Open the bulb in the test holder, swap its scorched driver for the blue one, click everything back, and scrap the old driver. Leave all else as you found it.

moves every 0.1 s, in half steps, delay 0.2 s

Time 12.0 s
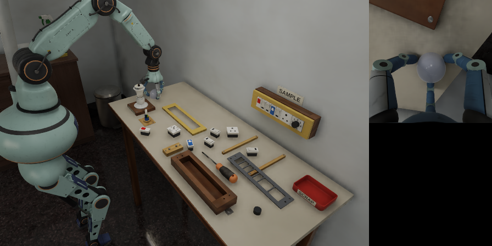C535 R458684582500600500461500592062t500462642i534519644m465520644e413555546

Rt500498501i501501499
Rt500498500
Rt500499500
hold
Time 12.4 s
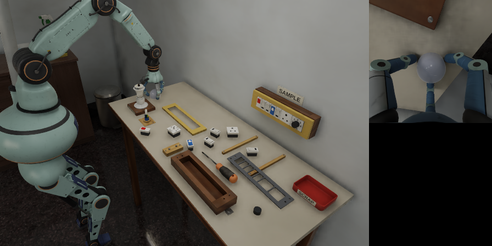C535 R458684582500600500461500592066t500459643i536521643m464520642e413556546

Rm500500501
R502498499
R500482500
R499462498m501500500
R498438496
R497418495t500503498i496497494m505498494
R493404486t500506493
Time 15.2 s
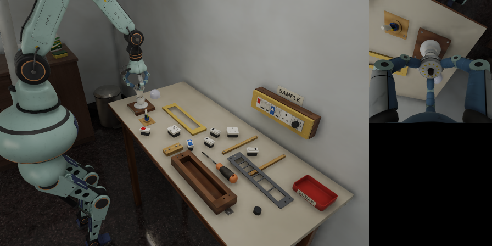C535 R442656550500600500461500592043t500471633i526515633m474515633e393526523

Rt500515491i481489487m519489487
Rt500522485i472484476m528484477
Rt500524484i470483475m530483475
hold
hold
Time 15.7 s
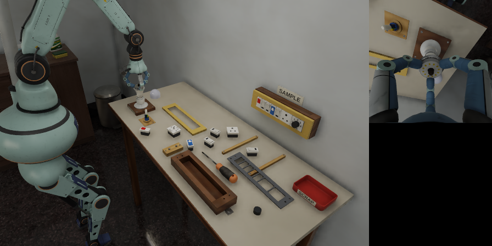C535 R442656549500600500461500592039t500474633i524514632m476514632e393526523

R498498501t500524483
R498496501i470484475
R498492501
R498490501
R500492500
R501492502
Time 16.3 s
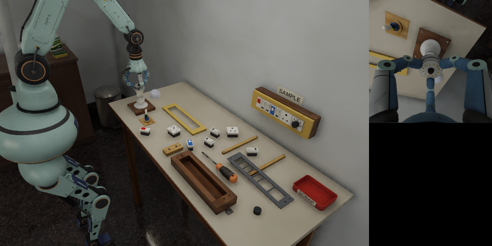C535 R442655550500600500461500592038t500474633i524514632m476514632e392526523

R500488500
R500486500
R500482500
R500480500
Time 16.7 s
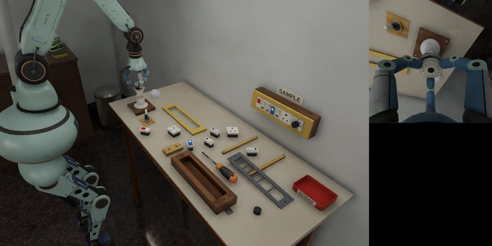C535 R442653550500600500461500592038t500474633i524514632m476514632e391525523

hold
R500496500
hold
hold
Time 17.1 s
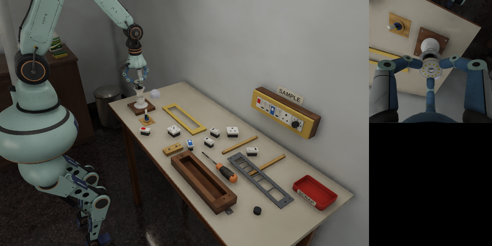C535 R442649550500600500461500592038t500474633i524514632m476514632e389524521

R504482503
R513466509
R536472527
R556492544
R570518554
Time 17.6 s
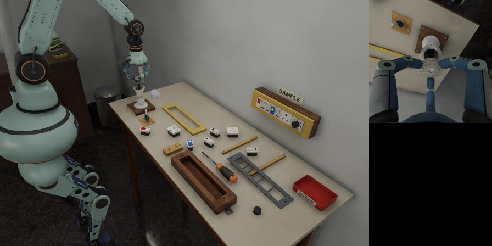C535 R444645551500600500461500592038t500474633i524514632m476514632e388523521

R573538557
R572552553
R571562552
R567568549
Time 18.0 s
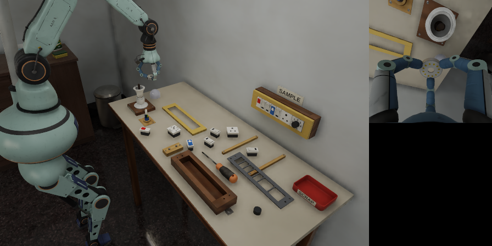C535 R459650563499600499461500592038t500474633i524514632m476514632e399531528

R563572549
R559576546t500524482i469485475m530483476
R555578542
R546578533
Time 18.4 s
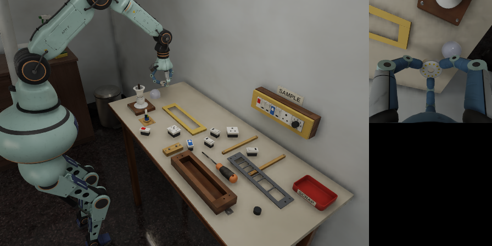C535 R474664574499600499461500592038t500474633i524514632m476514632e412548537

R535572525
R522558516
R510542506
R503528501
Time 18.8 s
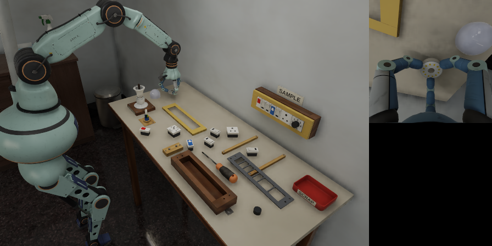C535 R482680580499600499461500592038t500475633i524515632m475514633e421566543

R500516500t500518488i475487483m525486483
R500508500t500507497i490495496m510495496
R500504500t500499500i501500500m499500500
Rt500497500i502502500m497502500
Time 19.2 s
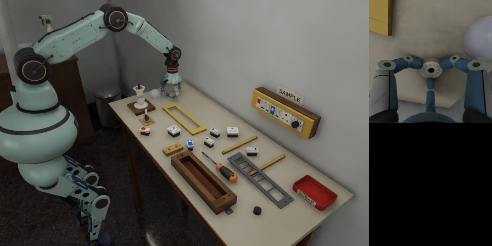C535 R483686581500600500461500592038t500475633i524514633m475514633e423571544

Rt500495500i504503501m495503502
Rt500490503i507504505m492505506
Rt500493503
Rt500496502i503501502m497501502
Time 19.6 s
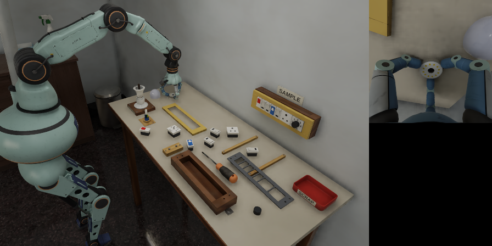C535 R483686581500600500461500592046t500471633i527516633m472516634e423571544

Ri501500500
hold
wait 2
R500486500
R499466498t500504498i495497497m505497497
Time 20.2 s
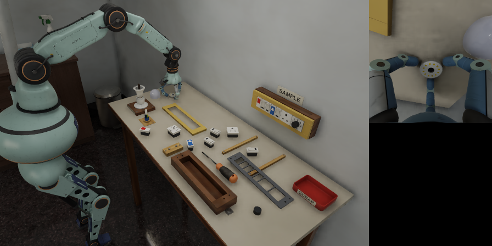C535 R483686581500600500461500592054t500465636i530518636m470517636e423571544

R493442495t500512497i490494497m511494497
R485428488i490494497
R470420477t500502499i496497498m504498498
R457418468t500510492i484491488m516491488
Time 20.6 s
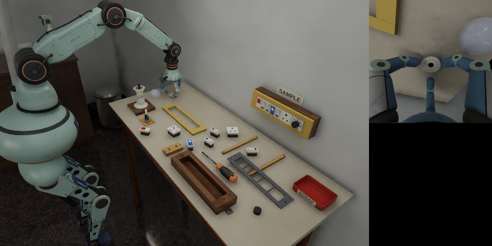C535 R483679580500600500461500592045t500470634i526515634m473515634e421566543

R446424460t500501500i498499500m502499500
R439436455t500502501m500500502
R434444448i506503505
R429450444
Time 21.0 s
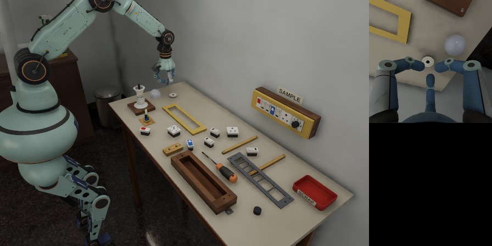C535 R474662574501600500461500592018t500480629i513508627m486508628e413548537

R425460444
R422470443
R423482440
R427496443
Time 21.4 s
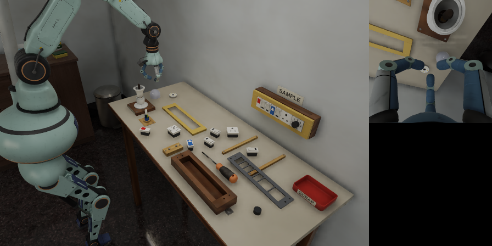C535 R459651562501600500461500592028t500478633i519511632m481511633e400532529

R448516459
R468532476
R487534491
R497528499
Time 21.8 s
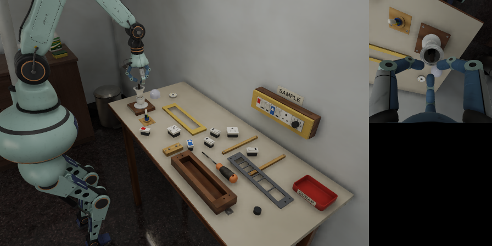C535 R444650551501600500461500592028t500478633i519511632m481511633e390524522

R500516500
hold
hold
hold
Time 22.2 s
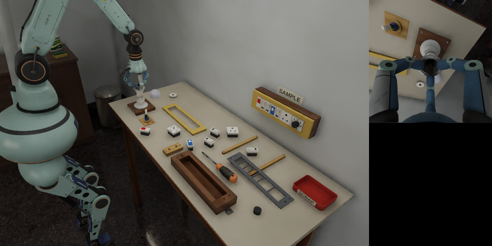C535 R442656550500600500461500592028t500478633i519511632m481511633e393526523

R503500501
R504498503t500506500i496498500m505497500
hold
Ri496498500
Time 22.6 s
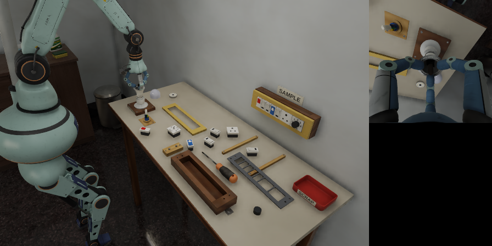C535 R442656550500600500461500592028t500478633i519511632m481511633e393526523

Rt500504500i496498500m505497500
Rt500503500i496498500m505497500
Rt500504500i496498500m505497500
Rt500504500i496497500m505497500
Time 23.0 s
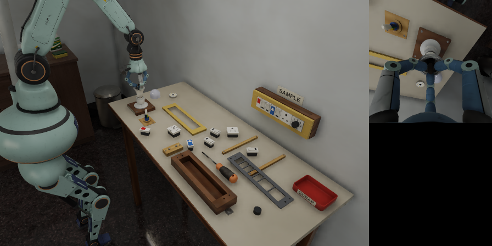C535 R442655550500600500461500592015t500485633i514508633m487507633e393526523

Rt500504500i496497500m505497500
Rt500500499i499499500m501499499
Rt500505496i493496494m508496493
Rt500510492i486492487m514492486
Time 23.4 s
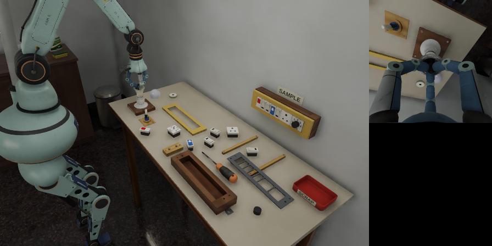C535 R442655550500600500461500592007t500488633i511507633m491505634e393526523

Rt500514490i482490484m518490483
hold
Rt500512491
hold
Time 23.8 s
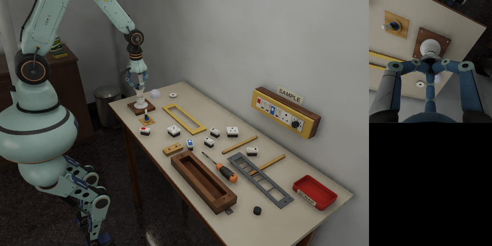C535 R442655550500600500461500592006t500489631i511506632m492504632e393526523

hold
R500494500
R500488500
R500476500
R500462500
R497446499
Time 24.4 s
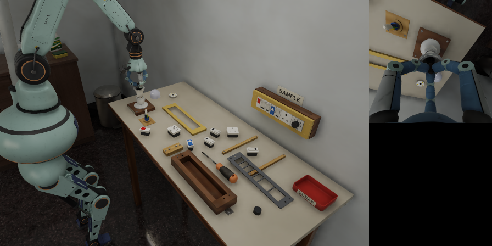C535 R442654550500600500461500592006t500489631i511506632m492505632e392525523

R498438501
R500458500
hold
hold
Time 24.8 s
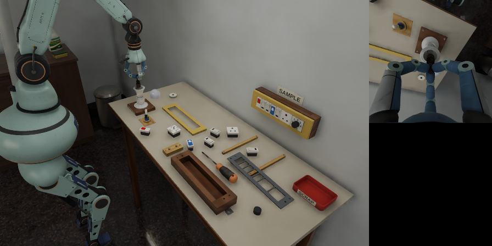C535 R442642550500600500461500592006t500489631i511506632m492505632e386521519

hold
R508490485
R519484466
R532496439
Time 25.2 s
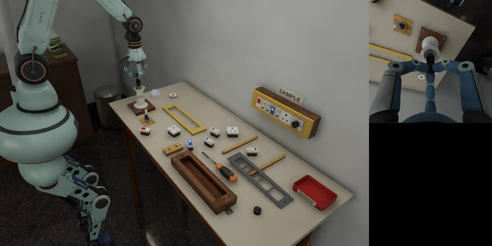C535 R442641549500600500461500592006t500489631i511506632m492505632e385521519

R542516419
R546530410
R546538410
R546548410
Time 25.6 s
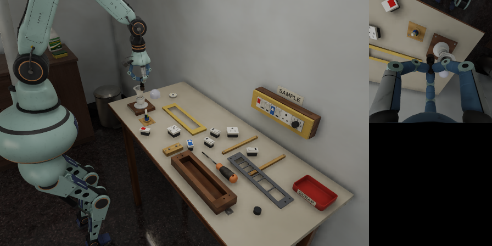C535 R450642535500600500461500592006t500489631i511506632m492505632e387521515

R545556412
R542562419
R536568426
R530574440
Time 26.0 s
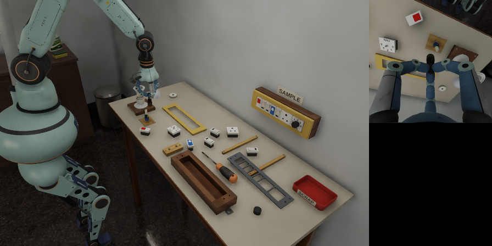C535 R460653515499600500461499592006t500489631i511506632m492505632e398526511

R524576454
R514564475
R504544491
R501530497
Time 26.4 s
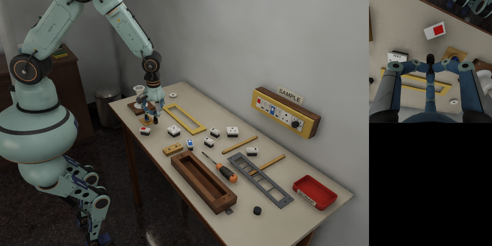C535 R466669503499600500461500592006t500489631i511506632m492505632e412536506

R500518500t500509493i486492489m513492489
R500510500t500503498i495497497m505497497
Rt500499500i501500500m499500500
Rt500497500i503502500m497502500
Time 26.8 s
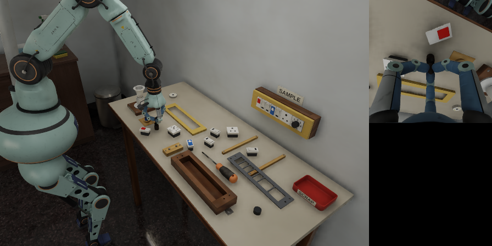C535 R466675503499600500461500592006t500489631i511506632m492504632e417540506

Rt500495500i504503500m496503500
Rt500489501i510506500m489507500
Rt500491501i507504501
Rm493504501
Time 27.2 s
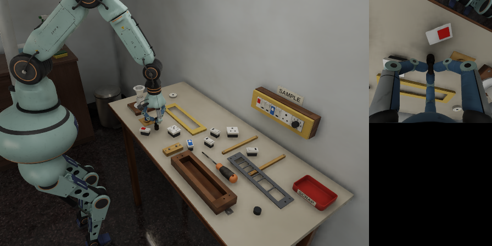C535 R466675503500600500461500592013t500485632i514508632m489506632e417541506

Rt500499500i501500501
hold
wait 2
R500484500
R497466504
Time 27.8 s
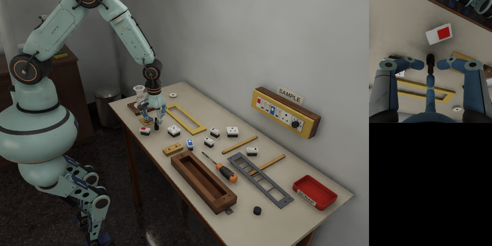C535 R466675503500600500461500592029t500478632i520511633m480511633e417541506

R483460520
R468462539
R456472556
R449484564
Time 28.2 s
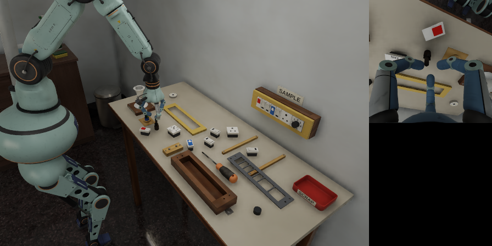C535 R464668505500600500461500592029t500478632i520511633m480511633e413537506

R454494555
R468500539
R485500519
R496500504
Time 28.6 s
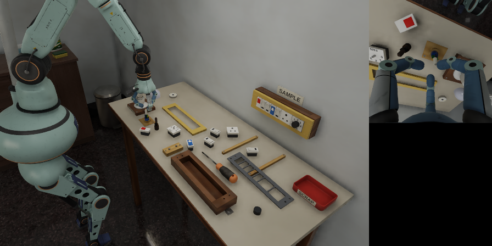C535 R454665518500600499461501592029t500478632i520511633m480511633e405531512

hold
hold
R500522500
R500542500
R500544500
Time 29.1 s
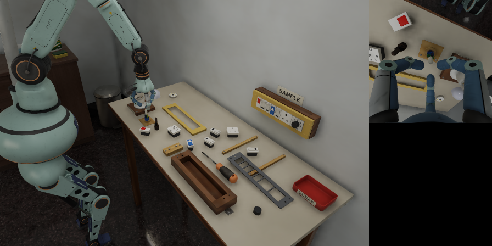C535 R453665519500600500461500592029t500478632i520511633m480511633e404530513

R500532500
R500516500
hold
hold
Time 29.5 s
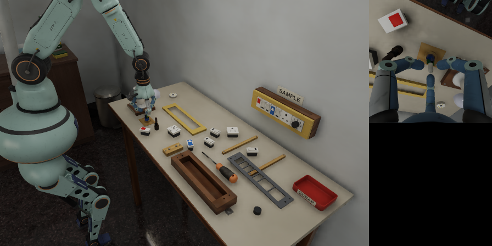C535 R453673519499600500461500592029t500478632i520511633m480511633e409535514

Rt500505500i495497500m505497500
hold
Rt500505500
Rt500504500i495497499m505497499
Rt500503500i495497500m505497500
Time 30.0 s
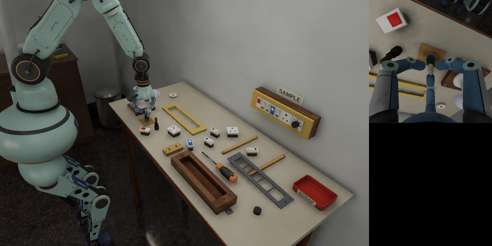C535 R453674519500600500461500592022t500481632i517509633m483510633e410535514

Rt500503500
Rt500504500i496498500m504497500
Rt500504500i495497500m505497500
Rt500502500m502499500
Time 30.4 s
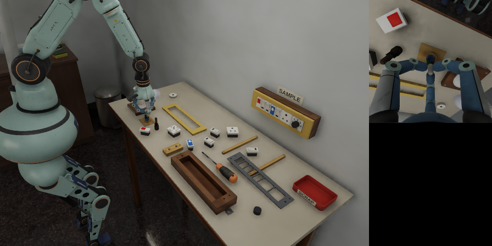C535 R453674519500600500461500592011t500485632i511506633m489507633e410535514

Rt500503497i494496495m506496495
Rt500508493i488493488m513493488
Rt500512490i483491483m517490483
Ri485491486m516491486
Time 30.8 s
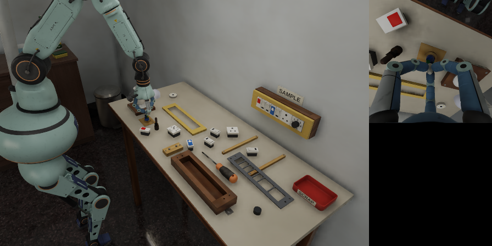C535 R453674519500600500461500592007t500487633i509505634m490505634e410535514

Rt500511492
hold
hold
R500492500
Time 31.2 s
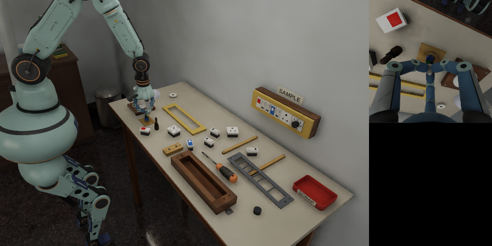C535 R453674519500600500461500592006t500488631i509505632m491505632e410535514

R500480500
R500468500
R498456501
R497434508
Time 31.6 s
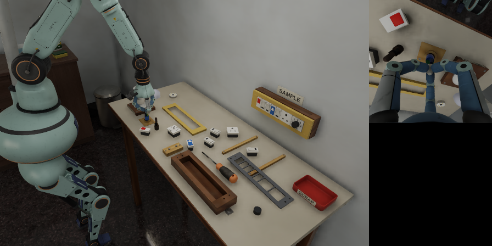C535 R453671519500600500461500592006t500488631i509505632m491505632e408534514

R494416514
R489410528
R486410543
R479426564
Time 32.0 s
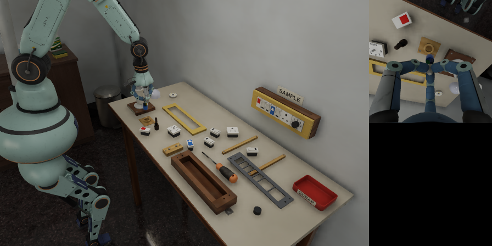C535 R452656521500600500461500592006t500488631i509505632m491505632e399527513

R472446579
R472470586
R472486586
R476500568
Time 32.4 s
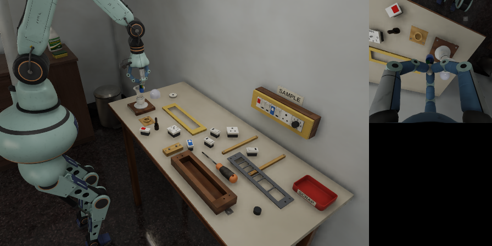C535 R447641536500600499461501592006t500488631i509505632m491505632e386520514

R482506549
R490506525
hold
R500500500
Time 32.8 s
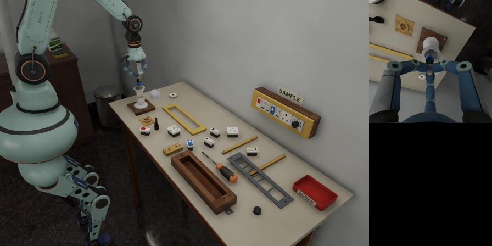C535 R442641550500600499461501592006t500488631i509505632m491505632e384521519

hold
R500502500
R500512500
R500524500
R500538500
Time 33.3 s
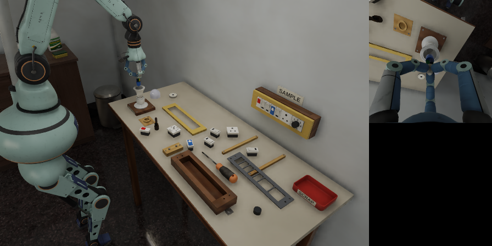C535 R442641550500600500461500592006t500488631i509505632m491505632e384521519

R500548500
R502548499
R500542500
R500532500
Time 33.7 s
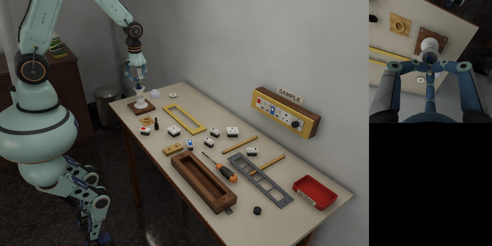C535 R442649550500600500461500592006t500488631i509505632m491505632e389523521

R500520500
R500510500
hold
hold
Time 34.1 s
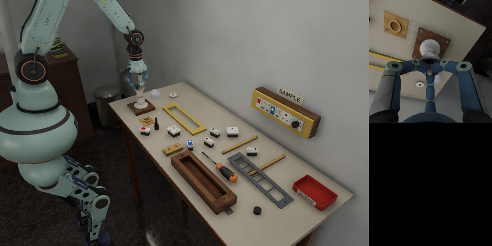C535 R442656550500600500461500592006t500488631i509505632m491505632e393526524

R500502500
R500500500t500508495i488493490m513493490
Rt500503498i496497497m505497497
R503500501t500499500i501500500m499500500
Rt500497500i503502500m497502500
Rt500495500i504503500m495503500
Rt500491501i509505500m491505500
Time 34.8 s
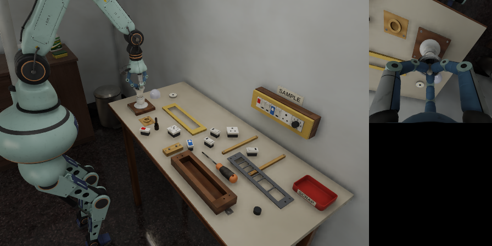C535 R442656550500600500461500592007t500487632i509505632m491505632e393526524

Rt500494501m493504501
Ri505503501
Rm499501500
hold
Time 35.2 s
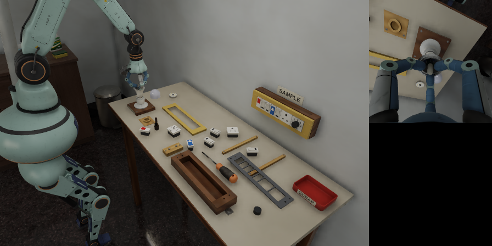C535 R442656550500600500461500592023t500479632i517509632m483509632e393526524

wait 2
R500484500
R501466502t500495500i505503500m495503500
R509454509t500489501i510506500m490506501
R523452520
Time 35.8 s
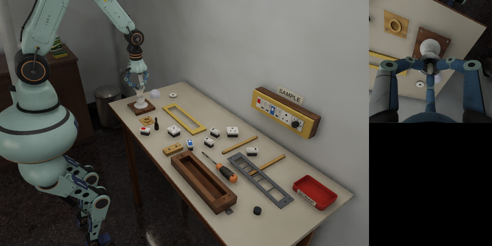C535 R443655550500600500461500592026t500479632i518510633m482510632e392526523

R547476537
R568506551
R576532558
R575544556
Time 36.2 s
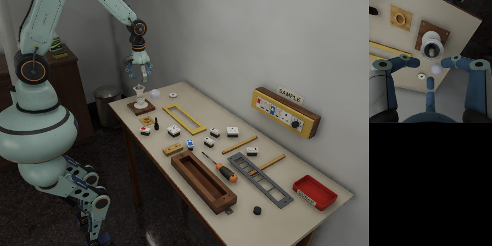C535 R448646554500600500461500592047t500468633i527516633m473515633e391525523

R569552553
R568558551
R565564550
R563568549
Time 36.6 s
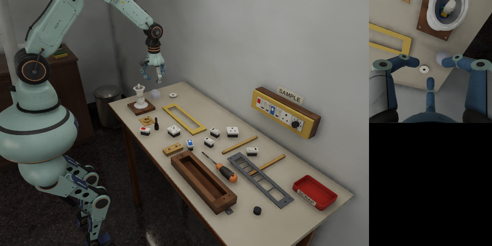C535 R464655566499600499461500592049t500468633i528516633m472516633e405538532

R558568545
R553568538
R539558528
R522544516
